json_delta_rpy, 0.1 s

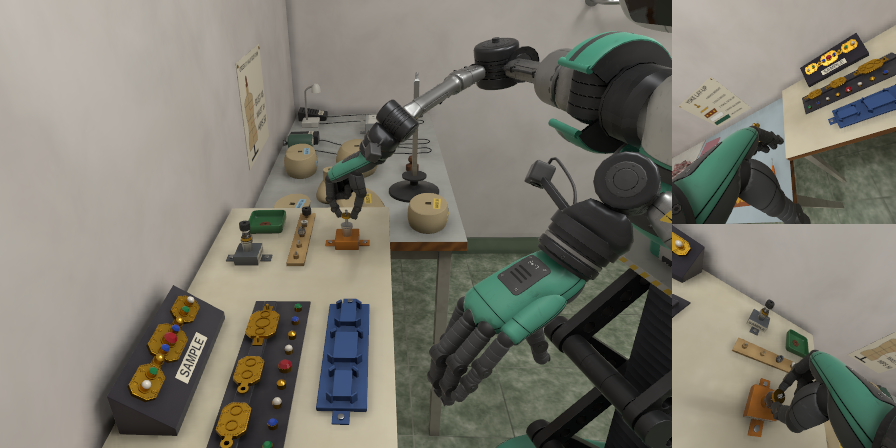R 464 -399 894, -1 0 -100, 84 -55 -1, 7, tips 15 30 124, 16 61 125, 7 44 67, -10 41 59, -22 41 53. L 457 180 993, 0 0 -100, -100 0 0, 96, tips 15 12 123, 21 -106 124, 4 -106 125, -12 -107 122, -28 -104 102. Base. Camera 696 551 1388, -19 -86 -47, -97 24 -5

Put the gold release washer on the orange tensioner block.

{"right": {"position": {"x": 0.0, "y": 0.1, "z": -2.4}, "grip": 0.00}}
